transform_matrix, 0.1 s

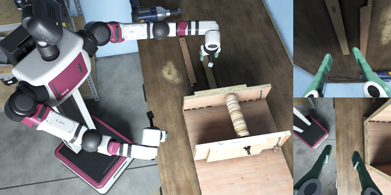R 471 83 159, -19 40 -90, 87 49 3, 58. L 424 601 126, -13 29 -95, -69 -71 -12, 57. Camera 814 -344 1407, -34 38 -86, 80 60 -5
right matrix: -0.455 0.869 -0.193 0.471 0.775 0.493 0.395 0.083 0.439 0.031 -0.898 0.159; gripper: 0.058
left matrix: 0.707 -0.695 -0.133 0.424 -0.642 -0.709 0.293 0.601 -0.298 -0.122 -0.947 0.126; gripper: 0.057

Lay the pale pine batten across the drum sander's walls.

right matrix: -0.361 0.913 -0.189 0.464 0.807 0.407 0.428 0.085 0.468 0.001 -0.884 0.139
left matrix: 0.705 -0.696 -0.133 0.424 -0.643 -0.708 0.292 0.601 -0.298 -0.120 -0.947 0.126
